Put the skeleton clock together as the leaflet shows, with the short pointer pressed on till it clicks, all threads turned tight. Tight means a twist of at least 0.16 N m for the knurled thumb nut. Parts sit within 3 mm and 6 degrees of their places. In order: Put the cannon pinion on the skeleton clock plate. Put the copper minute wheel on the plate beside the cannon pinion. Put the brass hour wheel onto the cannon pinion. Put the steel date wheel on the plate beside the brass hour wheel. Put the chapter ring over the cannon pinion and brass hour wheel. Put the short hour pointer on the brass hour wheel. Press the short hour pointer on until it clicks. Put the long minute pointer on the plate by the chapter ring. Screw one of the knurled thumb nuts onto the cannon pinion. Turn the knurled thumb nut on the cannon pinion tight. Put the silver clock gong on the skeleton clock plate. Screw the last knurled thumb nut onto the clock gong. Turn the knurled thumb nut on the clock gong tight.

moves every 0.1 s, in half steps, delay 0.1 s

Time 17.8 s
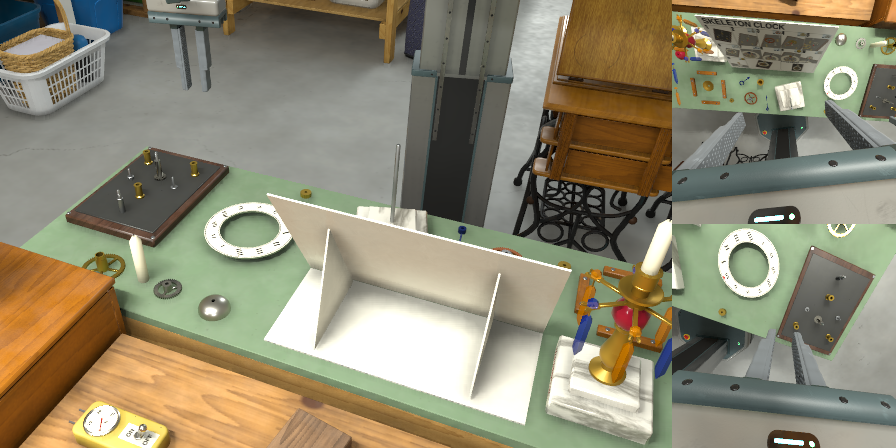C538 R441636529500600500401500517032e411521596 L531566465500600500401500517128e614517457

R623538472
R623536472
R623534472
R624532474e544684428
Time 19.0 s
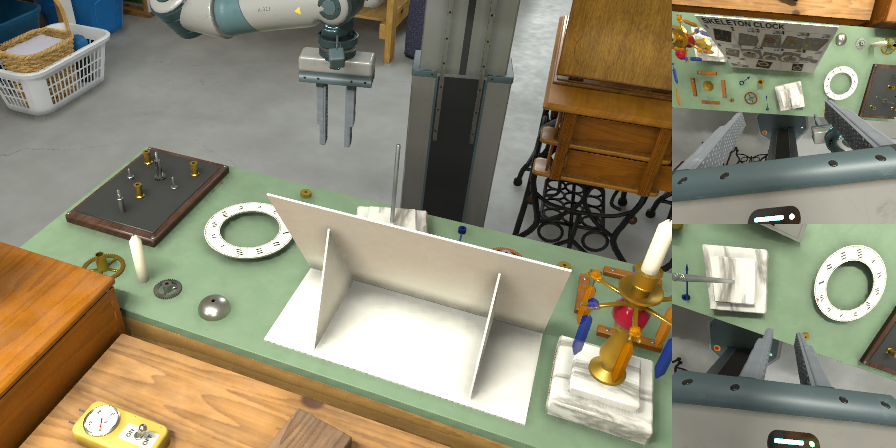C538 R510656512499600500401499517035e436604549 L531566465500600500401500517128e614517457

R621530466e577516377
R620530464e587518388
R621532461e596524406
R620534460e598516409
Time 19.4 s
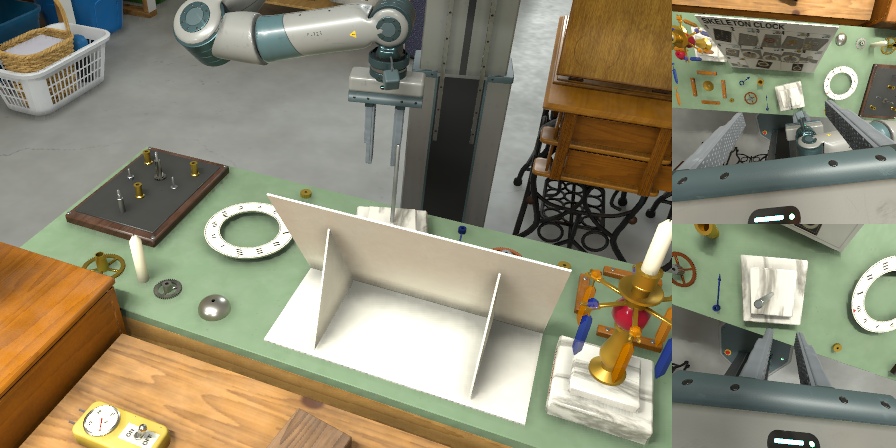C538 R529661506499600500401499517035e447607532 L531566465500600500401500517128e614517457

R617534456e600516420
R615536453e602518433
R612538452e605524448
R611542451e606524457
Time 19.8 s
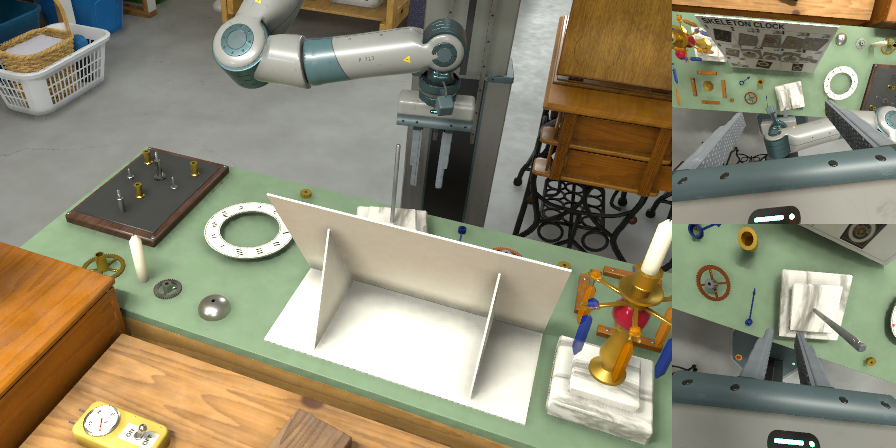C538 R552669497499600501401499517035e471612515 L531566465500600500401500517128e614517457

R610544449e606520461
R608546446
R605548445
R599548447
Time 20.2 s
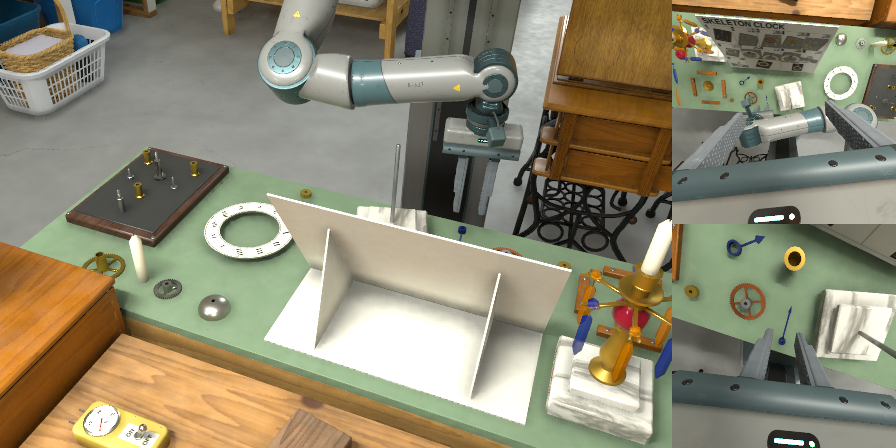C538 R572678487499600501401499517035e491615508 L532566465500600500401500517128e614517457

R588548452
R564544463
R542536477
R521522488
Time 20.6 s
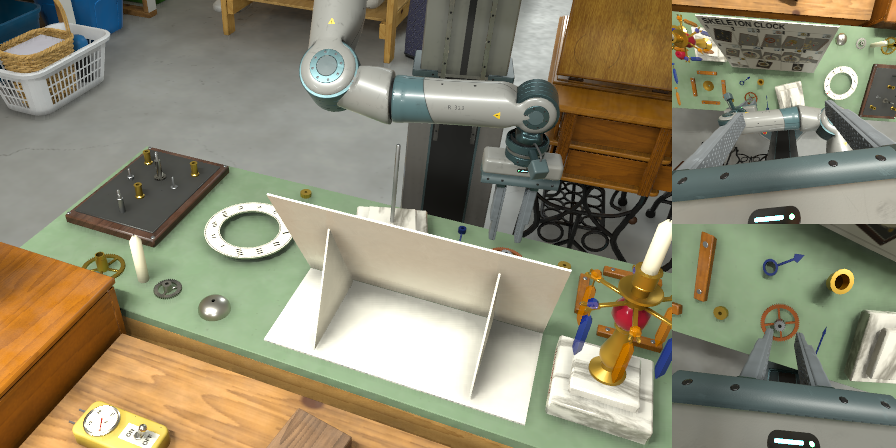C538 R584685480499600501401499517035e503616506 L532566465500600500401500517128e614517457

hold
R500502500
hold
hold
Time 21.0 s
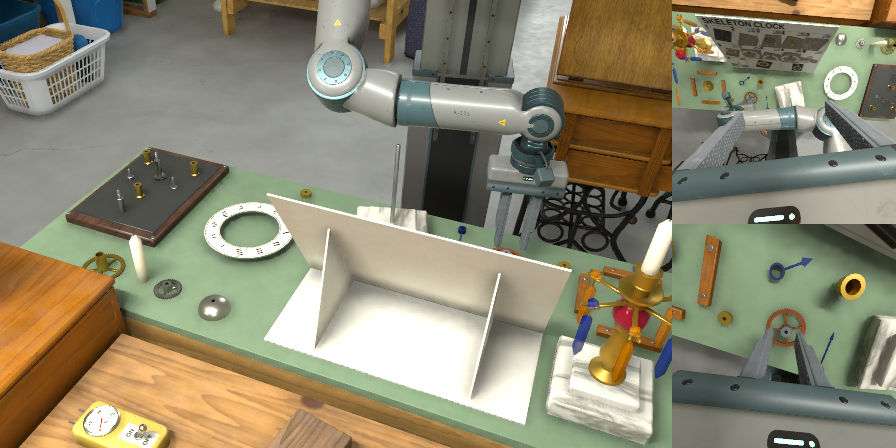C538 R586687479500600500401500517035e506617507 L532566465500600500401500517128e614517457

hold
hold
hold
R498500501
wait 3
R497512499
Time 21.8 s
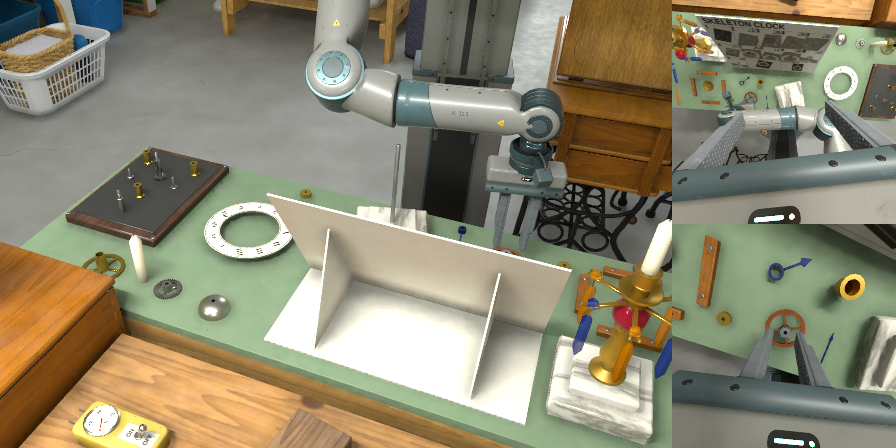C538 R585688479500600500401500517035e506617507 L532566465500600500401500517128e614517457

R496524498
R496532498
R497528499
R500520500e502500499
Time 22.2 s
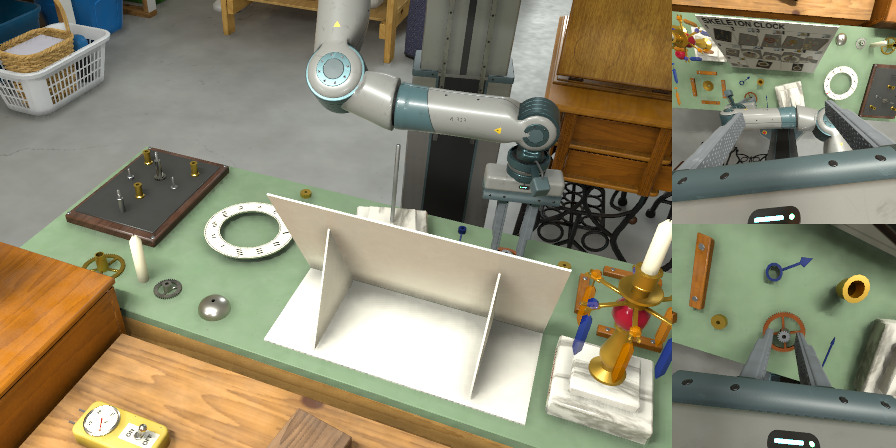C538 R585692478500600500401500517035e506618508 L532566465500600500401500517128e614517457

R501514502
hold
hold
hold
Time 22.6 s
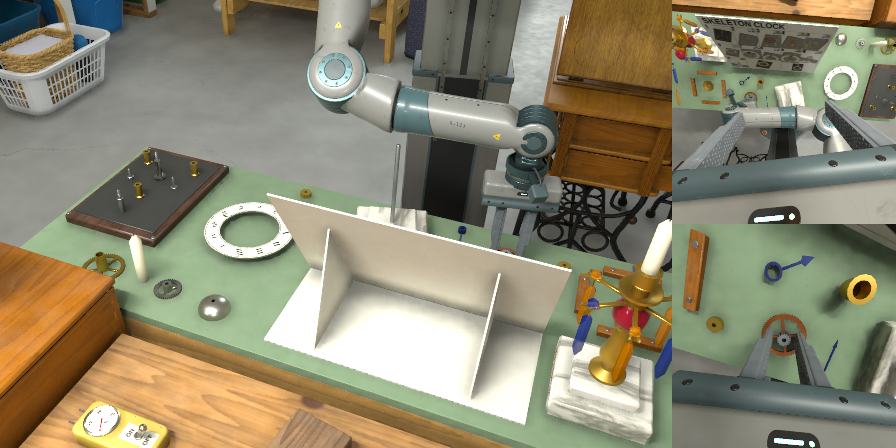C538 R585695478500600500401500517035e506618508 L532566465500600500401500517128e614517457

R498498501500500500465
hold
hold
R501498502
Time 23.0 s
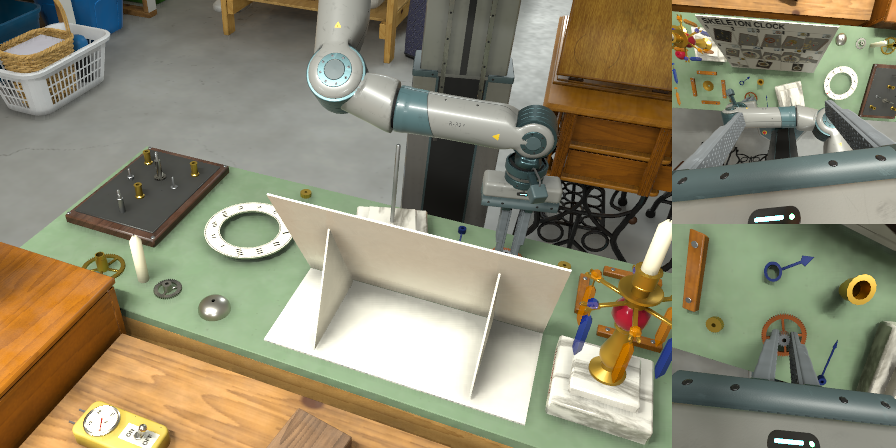C538 R585695478500600500401500517017e506618508 L532566465500600500401500517128e614517457

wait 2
R497476502
R488452500
R462428494
R433422489
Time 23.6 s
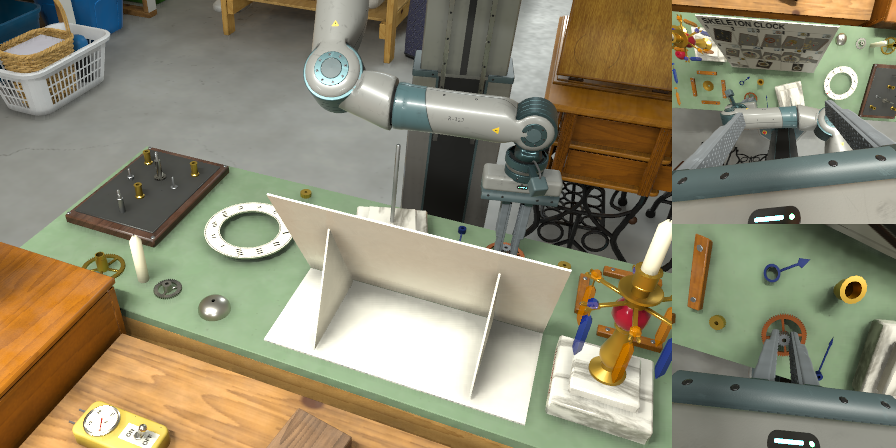C538 R583690478500600500401500517017e505617507 L532566465500600500401500517128e614517457

R403432487
R386448487e395466500
R375466489e387466510
R372474491e386466520
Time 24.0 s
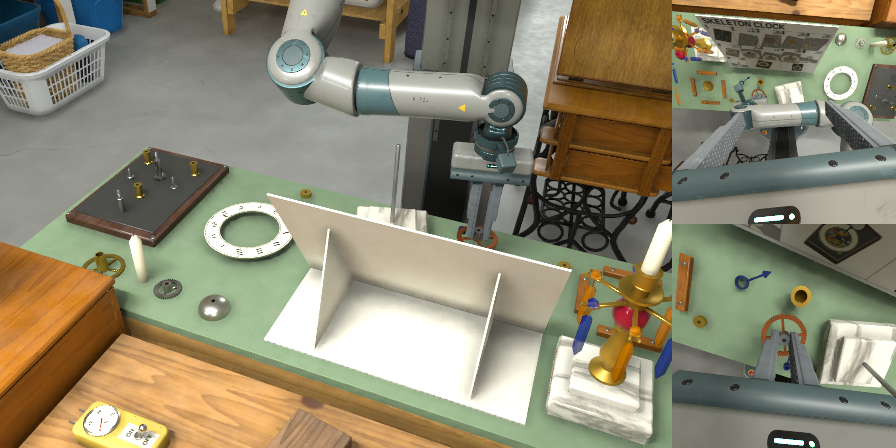C538 R566679475500600500401500517017e490613506 L532566465500600500401500517128e614517457

R371480496e387468529
R370484502e388468538
R368488508e391468545
R368490515e393466551
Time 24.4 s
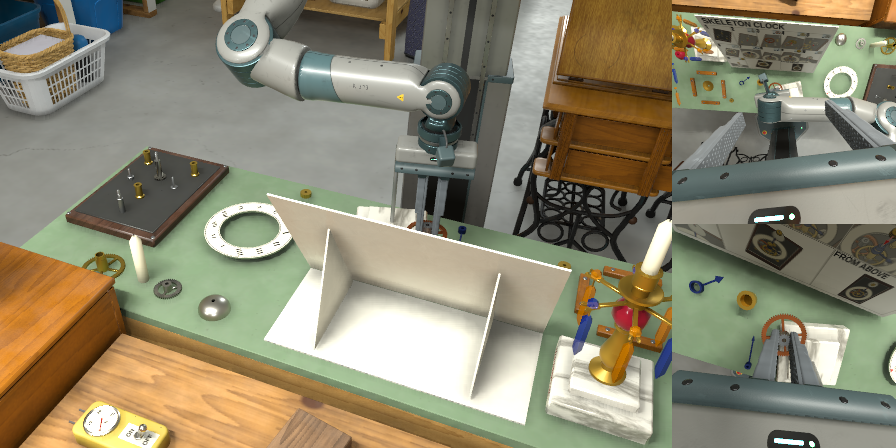C538 R539675475500600500401500517017e464605513 L532566465500600500401500517128e614517457

R370492521e397464558
R371492525e400460563
R374494530
R376494536
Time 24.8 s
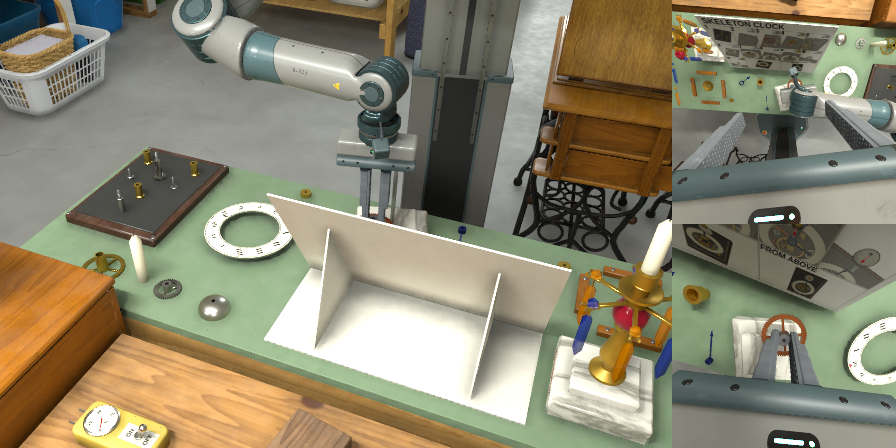C538 R519674478500600500401500517017e449600522 L531566465500600500401500517128e614517457

R376496541
R377496545
R377496550
R379496553e427442586
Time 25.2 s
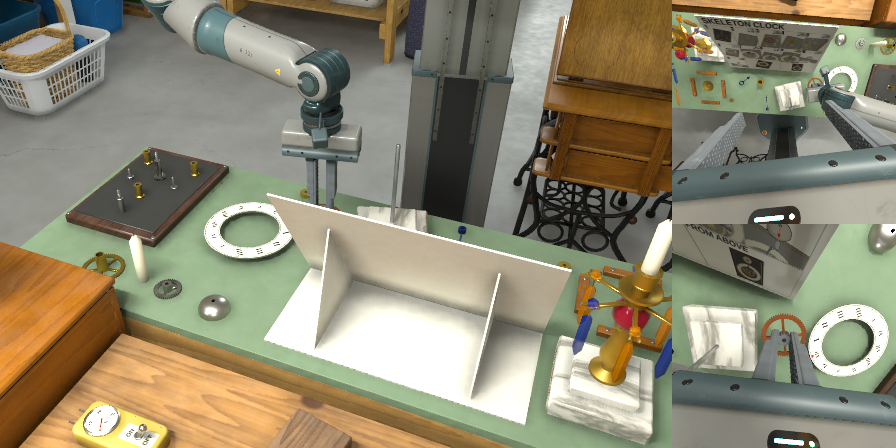C538 R493674486500600500401500517017e430590541 L531566465500600500401500517128e614517457

R381496556e435438586
R383498558e442436586
R384498560
R386498563
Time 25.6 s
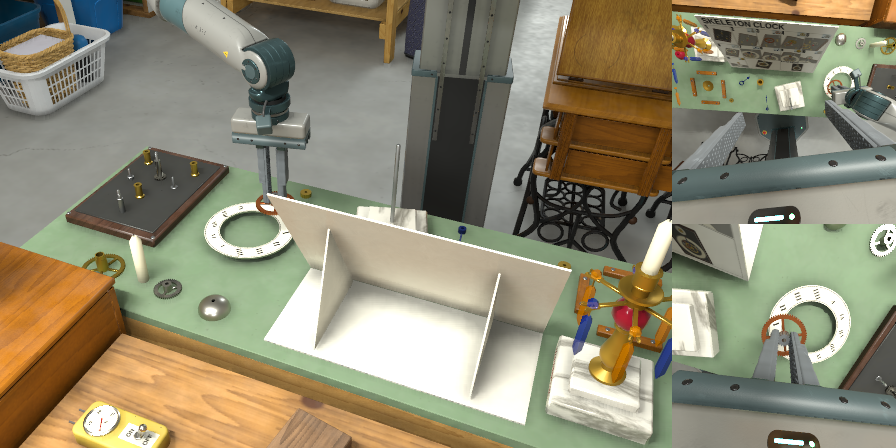C538 R474674495500600500401500517017e421582553 L531566465500600500401500517128e614517457

R388500566
R389500568
R389502571
R390502573
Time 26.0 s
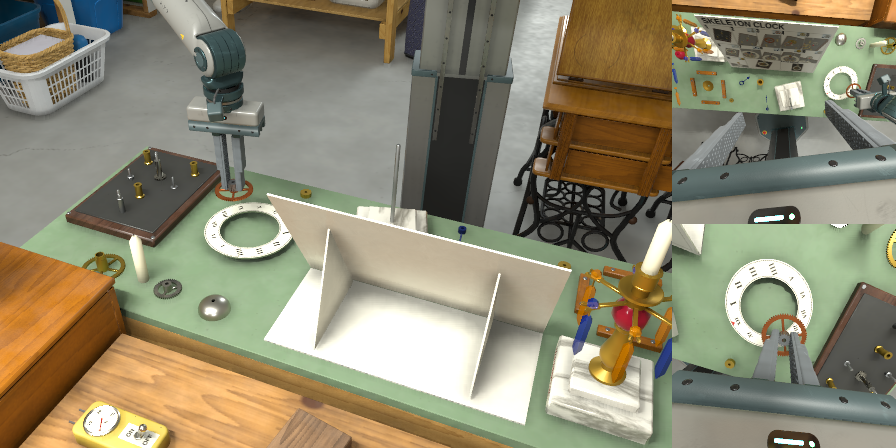C538 R453674506500600500401500517017e413570569 L531566465500600500401500517128e614517457

R391504574
R394508575
R399512571
R407514566
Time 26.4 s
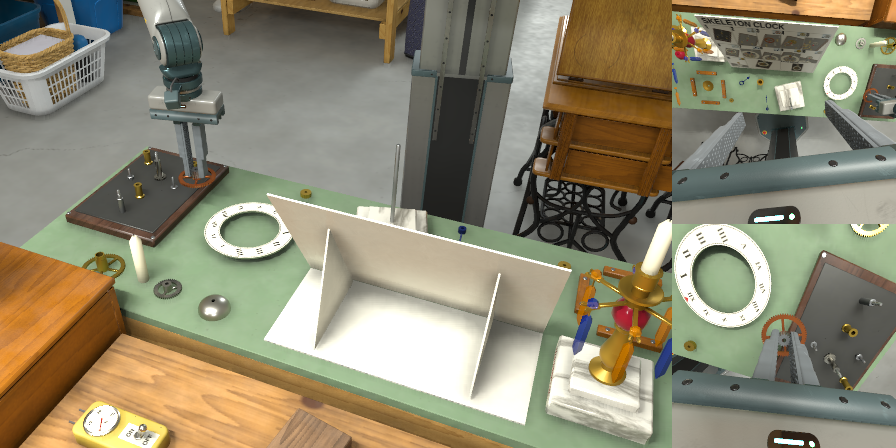C538 R433676520500600500401500517017e410558582 L531566465500600500401500517128e614517457

R429518552
R454520535
R477516520
hold
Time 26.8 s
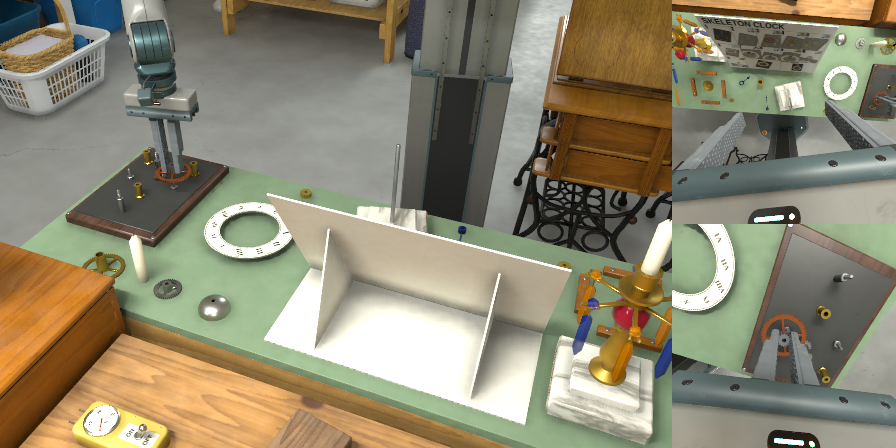C538 R421680528500600500401500517017e409553588 L531566465500600500401500517128e614517457

R499498503
hold
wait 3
R506496501
hold
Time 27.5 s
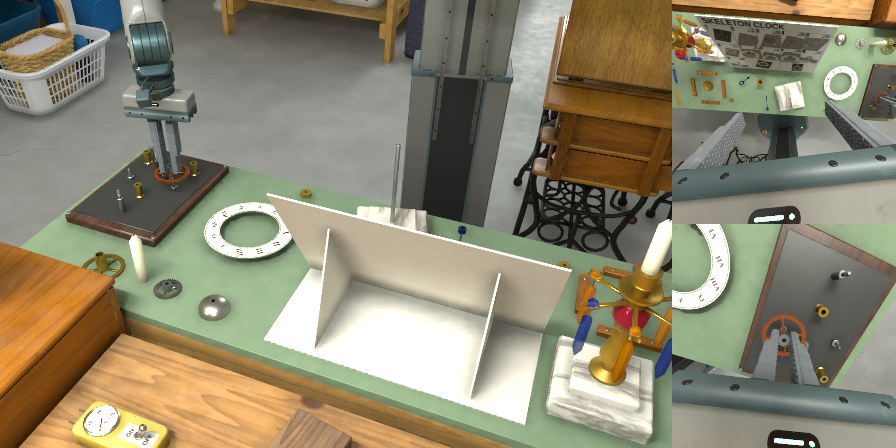C538 R420680528500600500401500517017e409553588 L531566465500600500401500517128e614517457

hold
hold
hold
R501498502496500501500
R500498500491500501500
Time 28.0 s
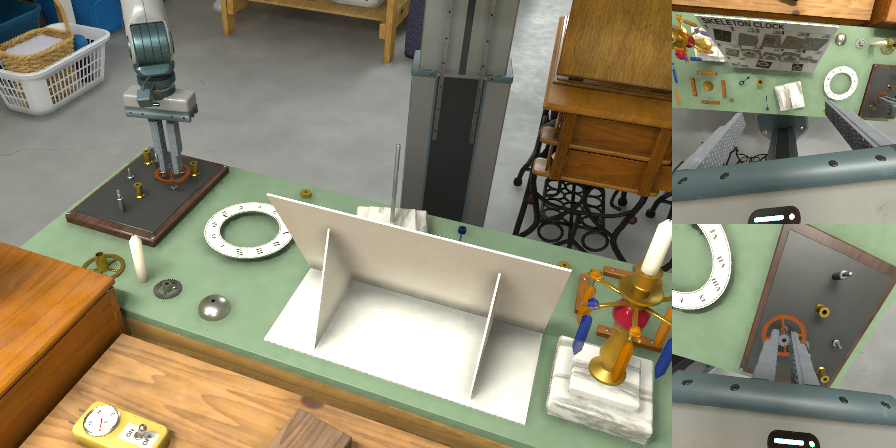C538 R420680528500600500401500517017e409553588 L531566465500600500401500517128e614517457

R501498502489498502500
R501502502
R504508502
R503510501
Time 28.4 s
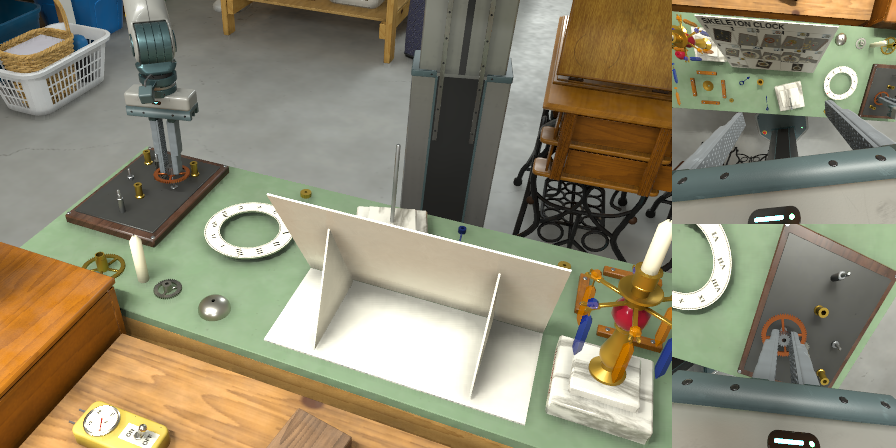C538 R420681528499600495401500516017e409552589 L531566465500600500401500517128e614517457

R503510501
R501510502
R503510501
R503512501
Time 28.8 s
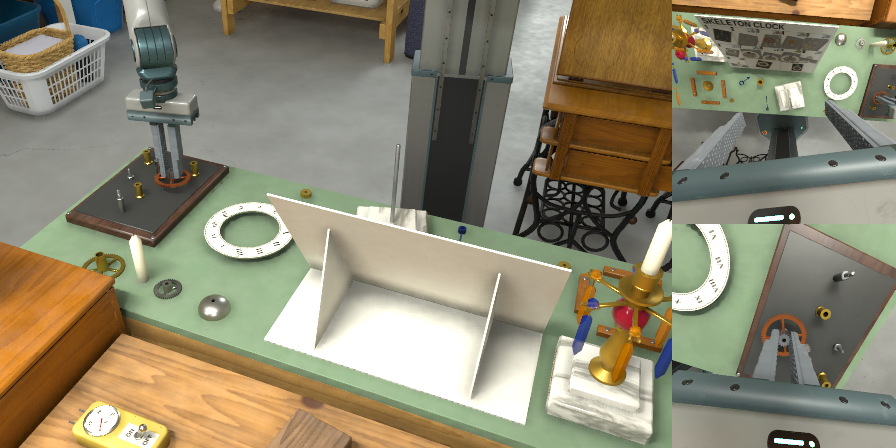C538 R420683528499600495401500516017e409553589 L531566465500600500401500517128e614517457

R503512501
R503512501
R503510501
R503510501
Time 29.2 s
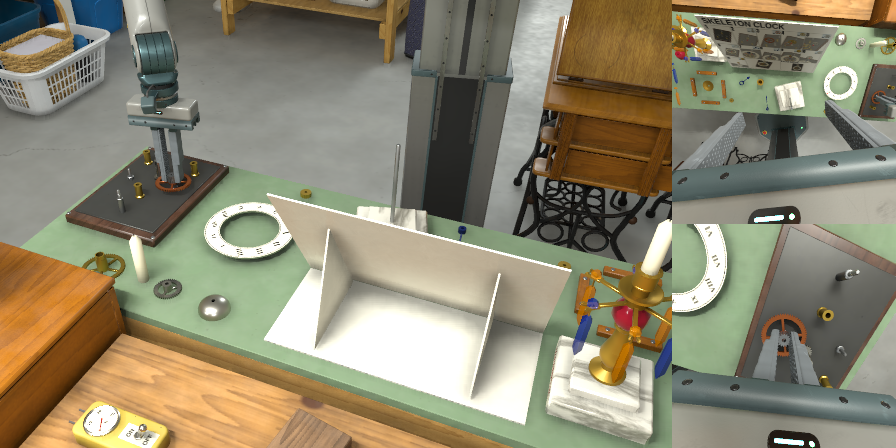C538 R420686528499600495401500516017e410555588 L531566465500600500401500517128e614517457

R503508501
R503506501
hold
hold
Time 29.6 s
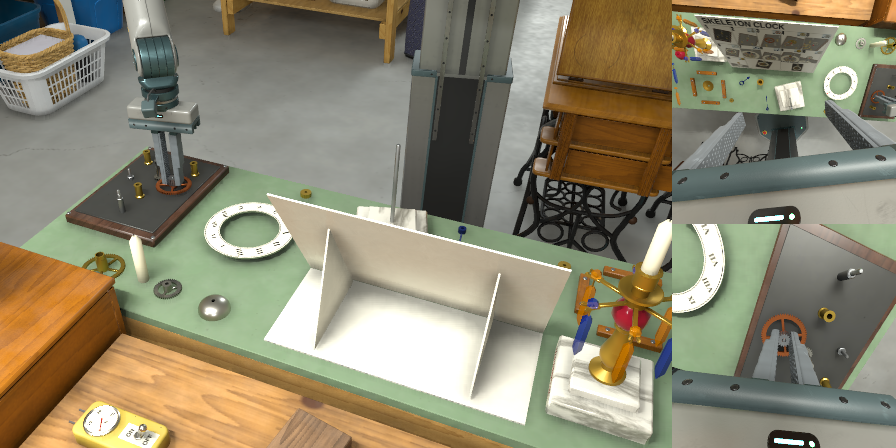C538 R420688528499600496401500516017e410557587 L531566465500600500401500517128e614517457

hold
R504500502500500500513
hold
hold
R501498502
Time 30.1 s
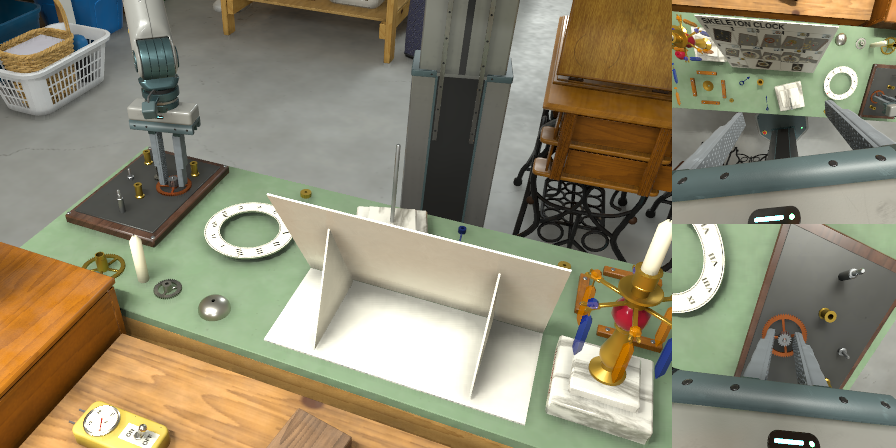C538 R420688528499600496401500516030e410557587 L531566465500600500401500517128e614517457

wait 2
R503484501
R503472493
R500468471
R495474446500500500503
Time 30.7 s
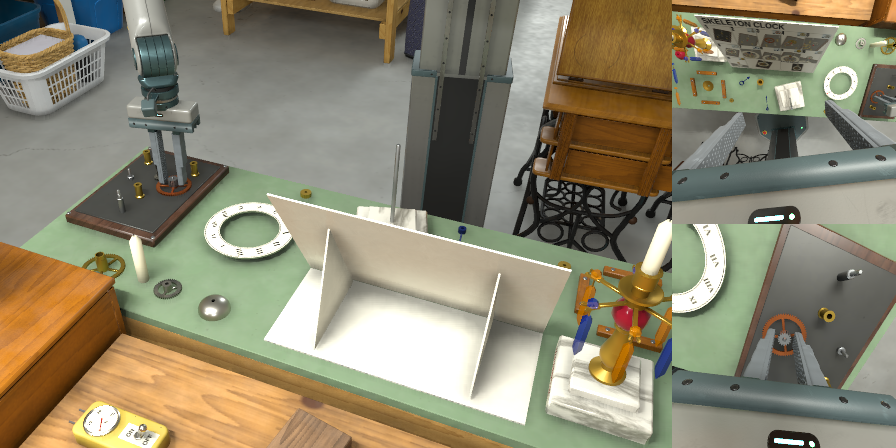C538 R420686528499600496401500516030e410556587 L531566465500600500401500517128e614517457

R487480418
R479484399502500499500e506542441
R471490390503500501500e509548427
R465494389503500501500
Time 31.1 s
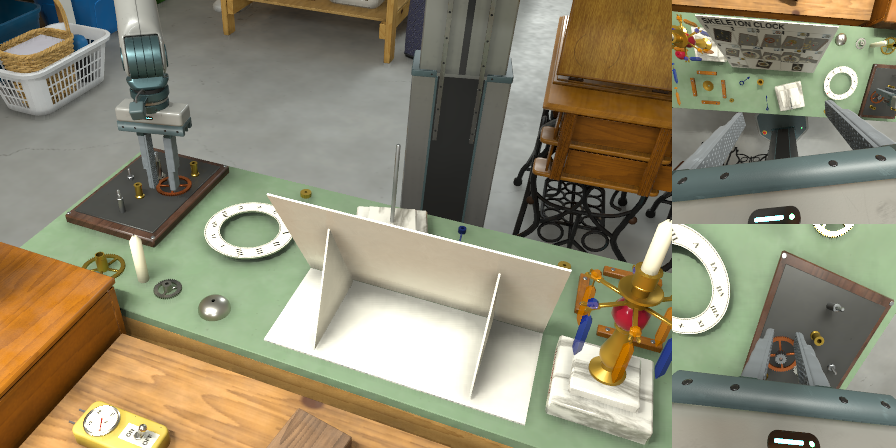C538 R418683515500600496401500516033e410560582 L531566465500600500401500517128e614517457

R459498390503500501500
R454498394503500501503
R450496394
R451494396
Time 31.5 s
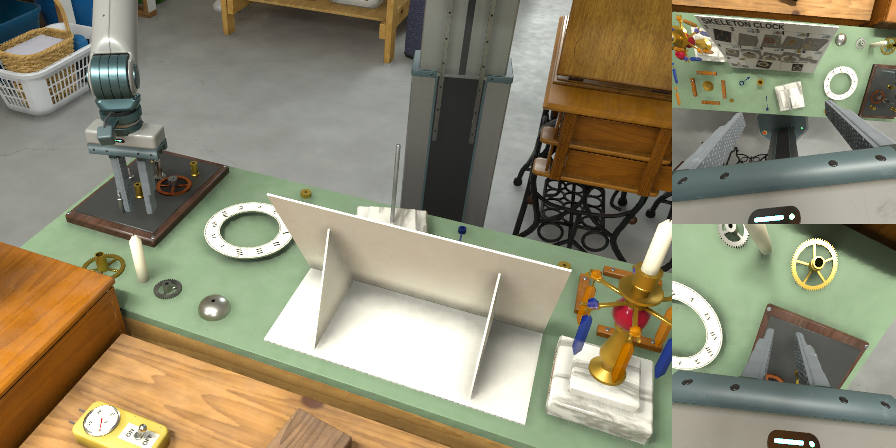C538 R411682495500600498401501516036e413568568 L531566465500600500401500517128e614517457

R454494401501502502500
R462496413
R470502433501500502500
R480508456
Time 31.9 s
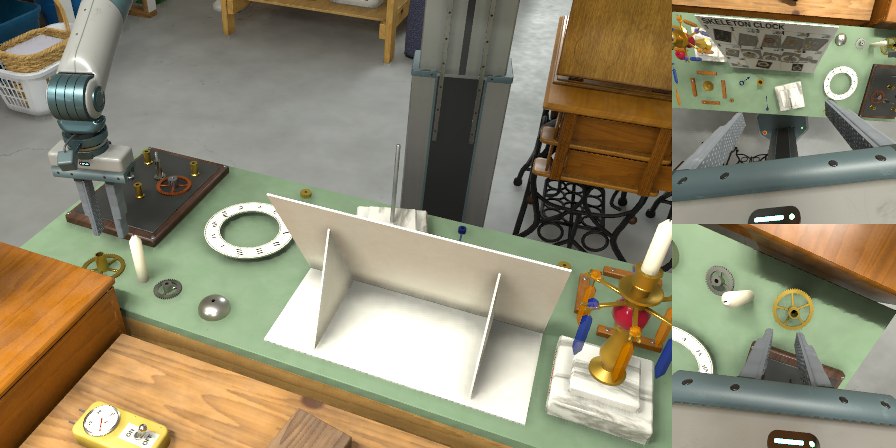C538 R402682476501600500401501517036e419576552 L531566465500600500401500517128e614517457

R490508481
R496504493
hold
hold
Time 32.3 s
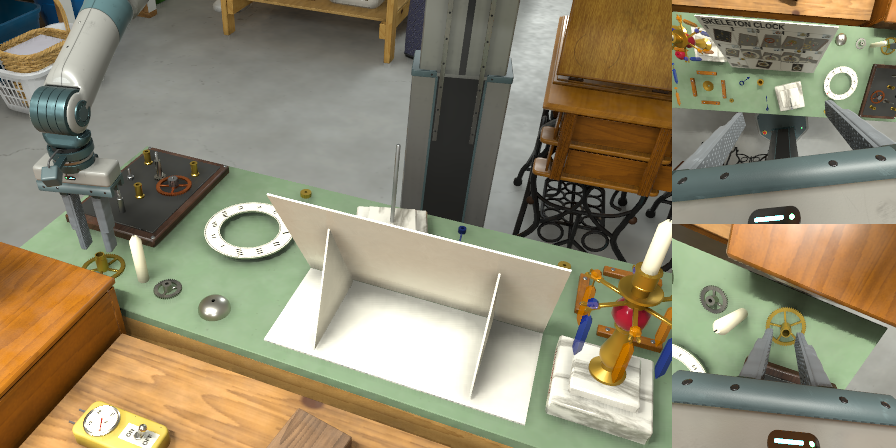C538 R399684470501600500401501516036e422579544 L531566465500600500401500517128e614517457

hold
R501512502
R498526501
R498540501
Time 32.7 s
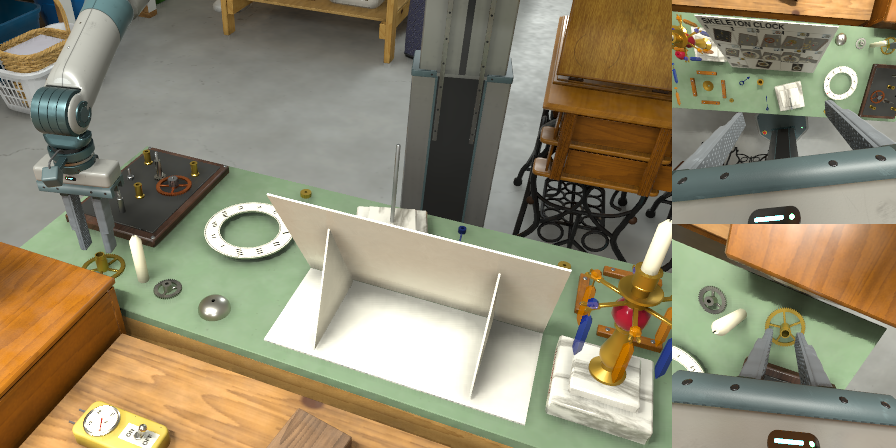C538 R399684470500600500401500516036e423579544 L531566465500600500401500517128e614517457

R500540500
R503532501
R502518503
hold
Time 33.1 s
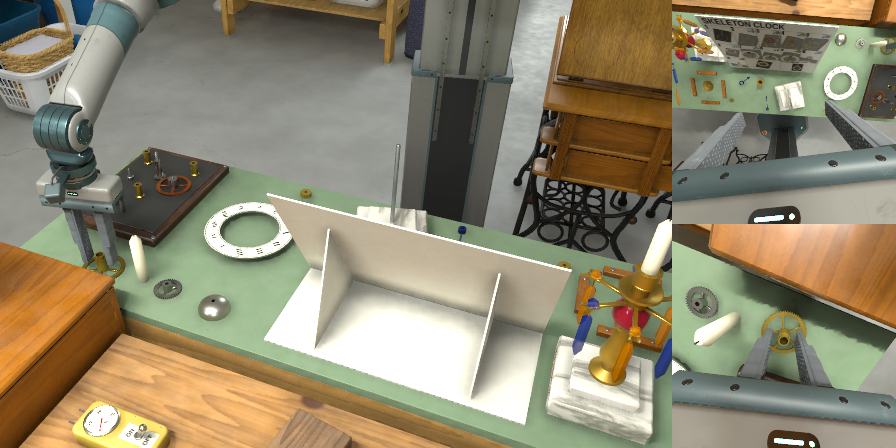C538 R398692470501600500401501516036e426584541 L531566465500600500401500517128e614517457

hold
hold
R501496502501500502464
hold
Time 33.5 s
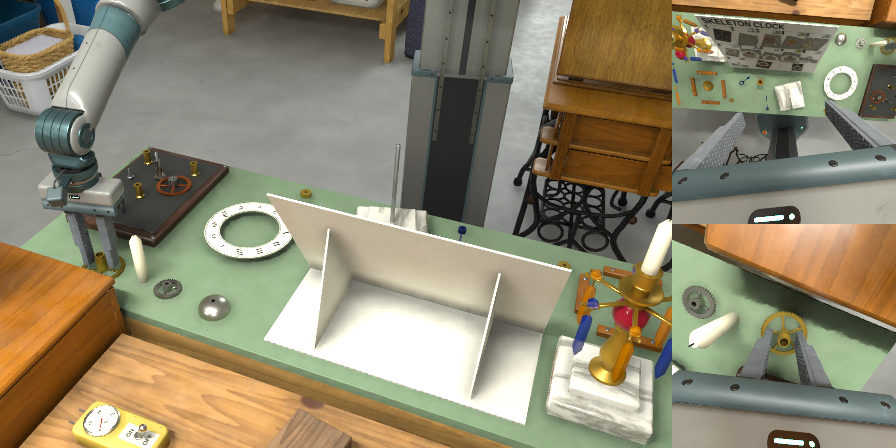C538 R398693470500600500401500516036e426584541 L531566465500600500401500517128e614517457

R503496501
hold
hold
hold
R503474505e492480503
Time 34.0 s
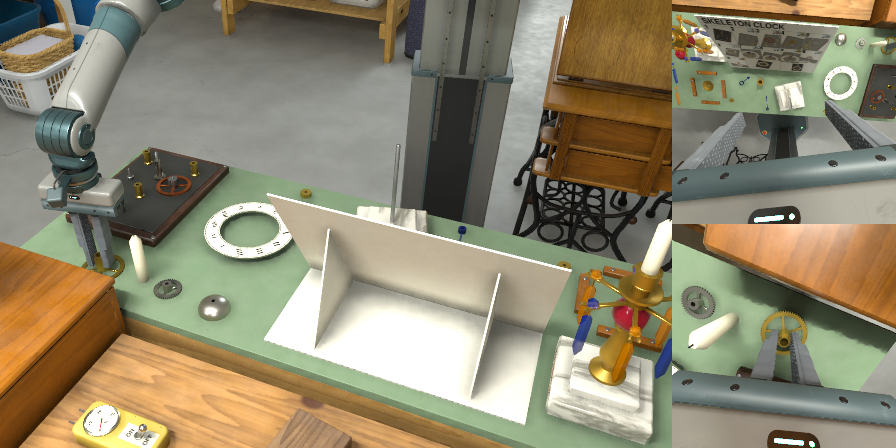C538 R398693470500600500401500516019e427585540 L531566465500600500401500517128e614517457

R503448515500496500500
R500420540500484500500
R503408567499472498500
R509406590499464498500
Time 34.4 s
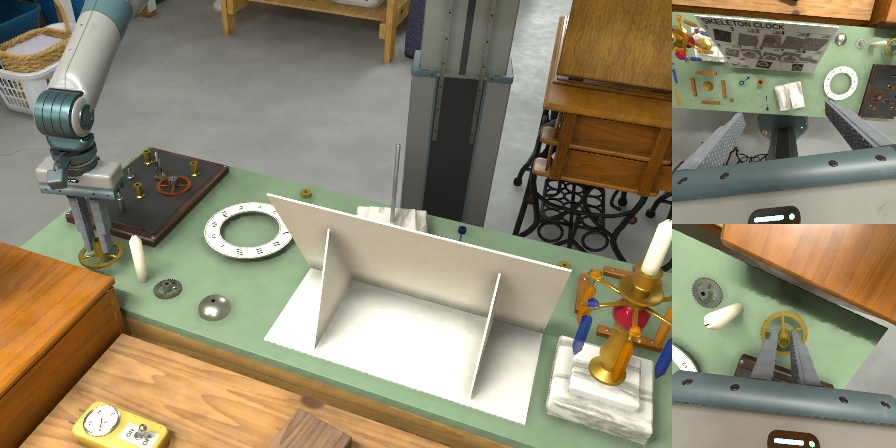C538 R398684474499600500401499511019e422579545 L531566465500600500401500517128e614517457

R518412603499458498500
R529424613501458497500
R535438618502460499500
R535452623502462499500
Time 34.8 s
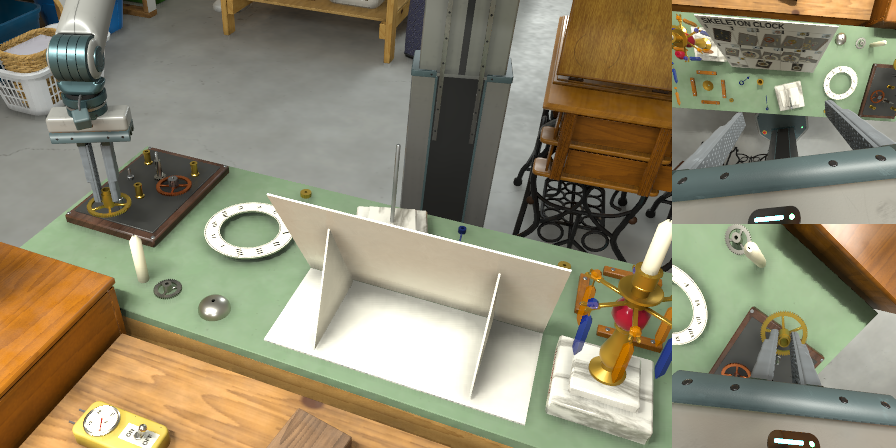C538 R401669492499600499401499486019e412565566 L531566466500600500401500517128e614517457

R534466628502464499500
R532478632501464497500
R530488633502464496500
R530496629502462499500
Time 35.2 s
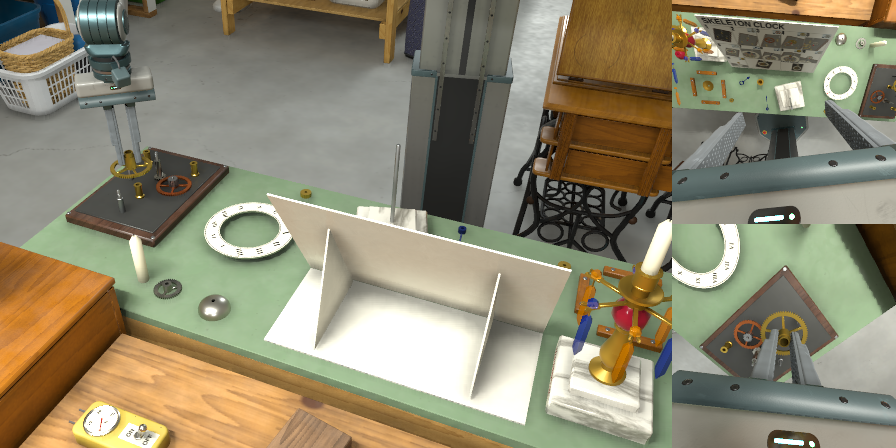C538 R407664515499600499407499464019e409551585 L531566465500600500401500517128e614517457

R528504616502464499500
R523512590502470499500
R515516562502478499500
R508512533500486500500
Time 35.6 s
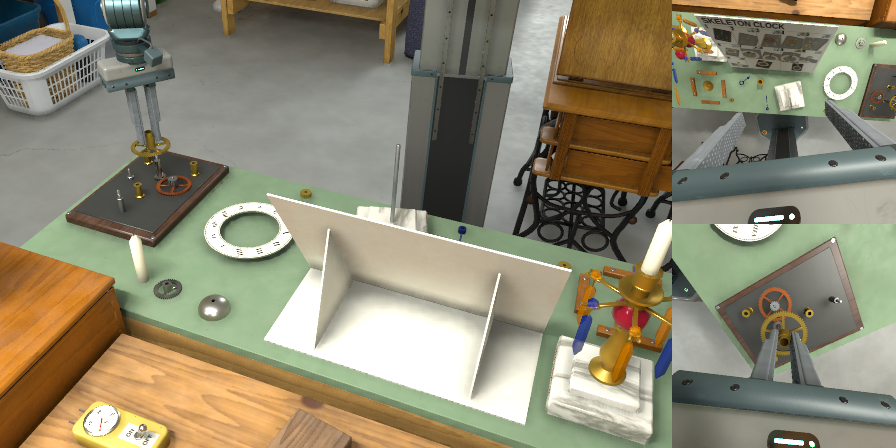C538 R411666534500600500416500446019e409540596 L531566465500600500401500517128e614517457

R504506514500494500500
hold
hold
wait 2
R502502503
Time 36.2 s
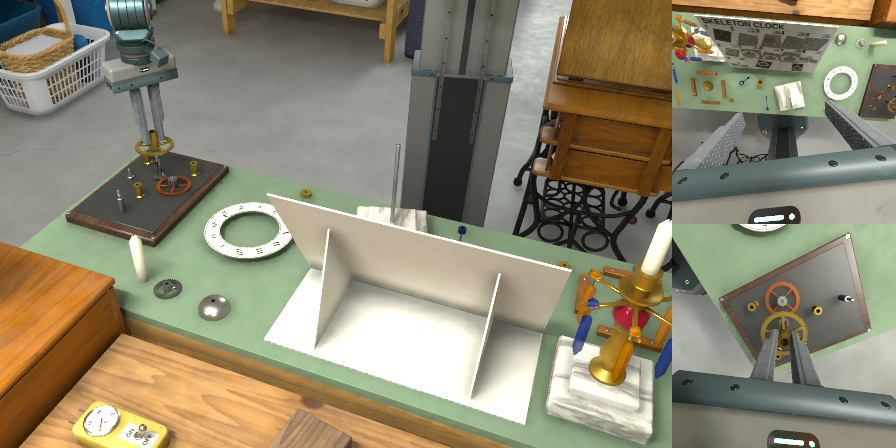C538 R411667536500600500418500442019e409539597 L531566465500600500401500517128e614518457

R502506503
R502510503
R503510501
R503510501
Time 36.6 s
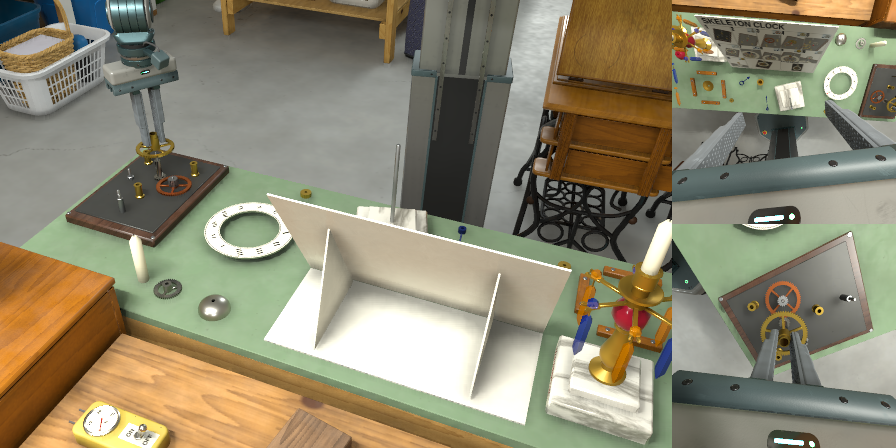C538 R411669537500600500418500442019e409540597 L531566465500600500401500517128e614517457

R503510501
R501510502
R501510502
R502510503
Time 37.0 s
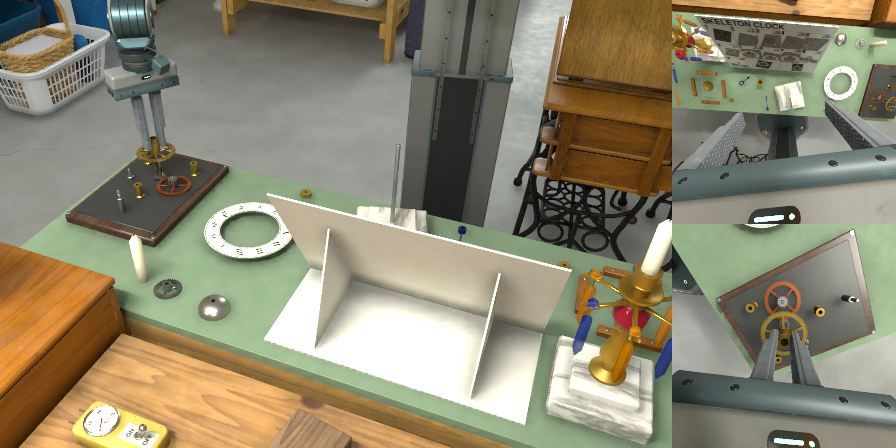C538 R411671537500600500418500442019e409541596 L531566465500600500401500517128e614517457

R504510502
R504512502
R503512501
R501510502
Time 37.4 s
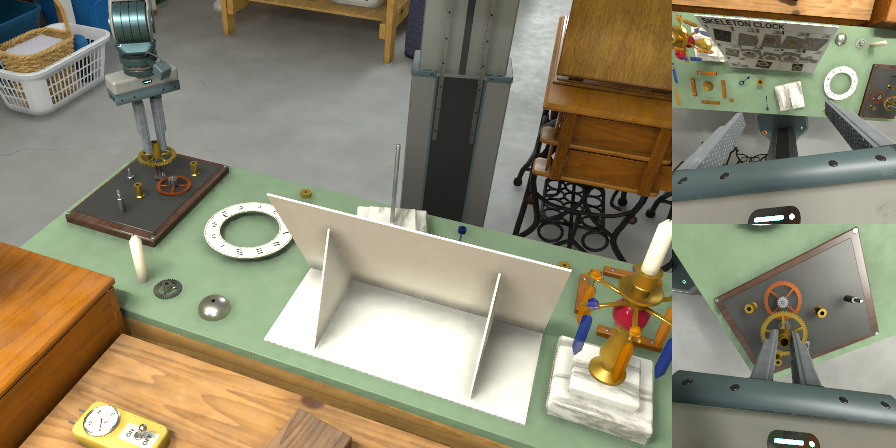C538 R411674537500600500418500442019e409543595 L531566465500600500401500517128e614517457

R501510502
R501508502
R503506501
R503504501
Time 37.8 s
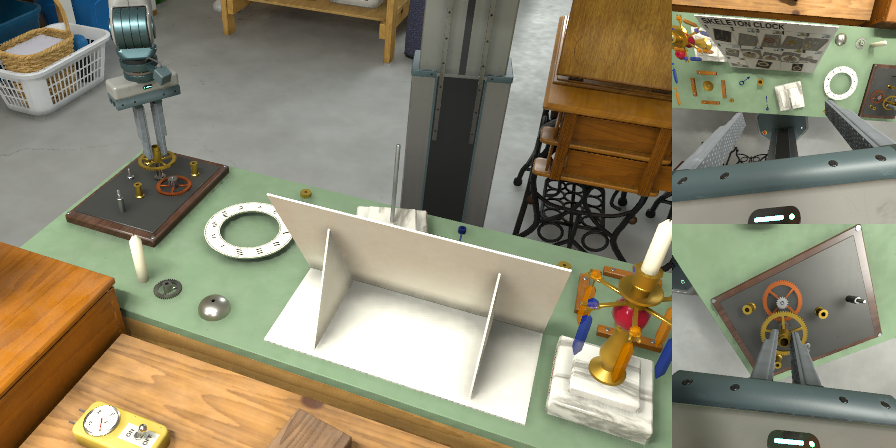C538 R411676537500600500418500442019e409545594 L531566465500600500401500517128e614517457

R504504502
R504506502
R504508502
R501510502
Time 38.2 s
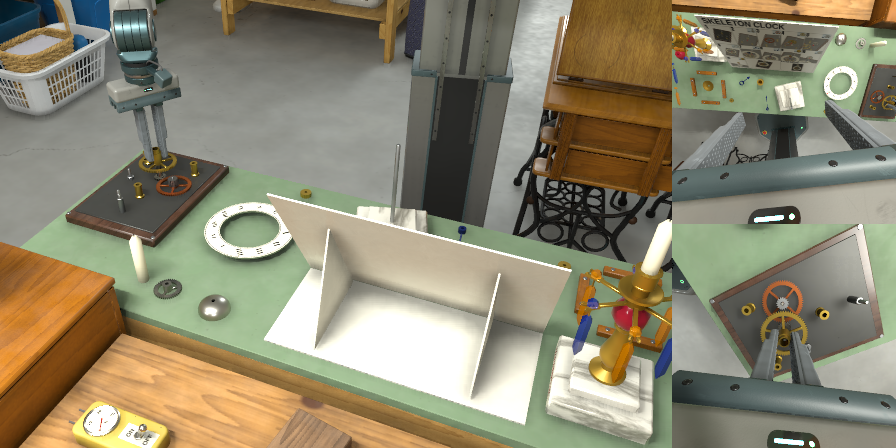C538 R411678537500600500418500442019e409546593 L531566465500600500401500517128e614517457

R501510502
R501510502
R503510501
R503510501
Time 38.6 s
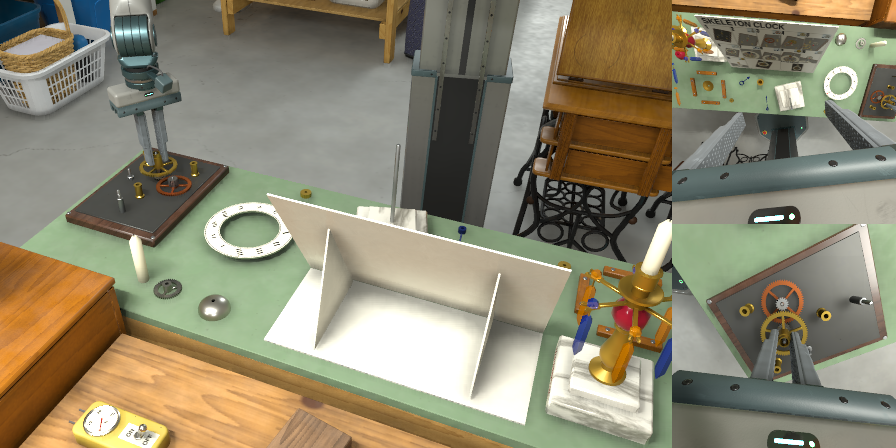C538 R411680537500600500418500442019e409547592 L531566465500600500401500517128e614517457

R503510501
R504510502
R502510503
R502510503
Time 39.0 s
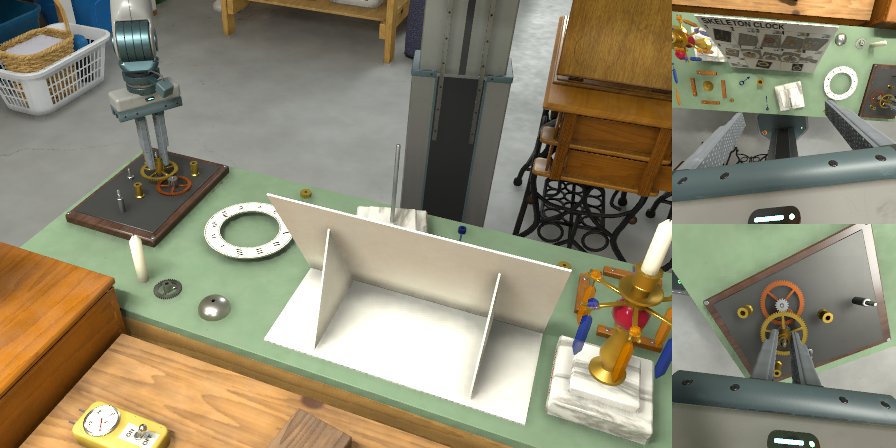C538 R411683537500600500418500442019e409549591 L531566465500600500401500517128e614517457

R501510502
R503508501
R503504501
hold
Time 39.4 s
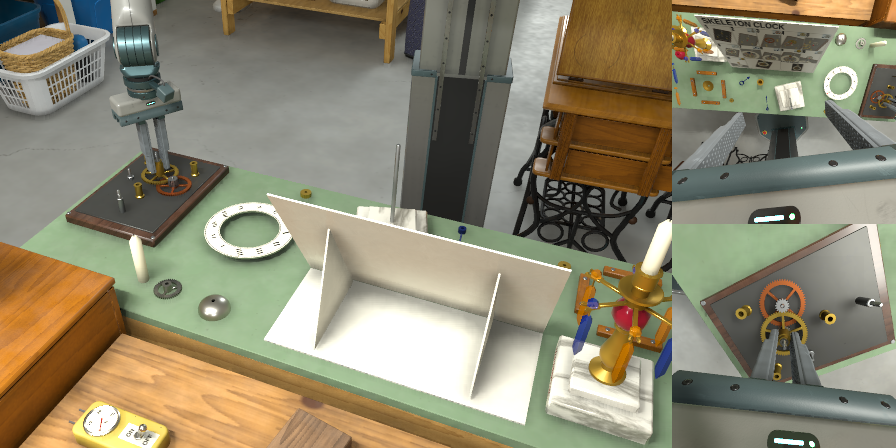C538 R411685537500600500418500442019e409551590 L531566465500600500401500517128e614517457

hold
hold
R503498501500500500513
hold
hold
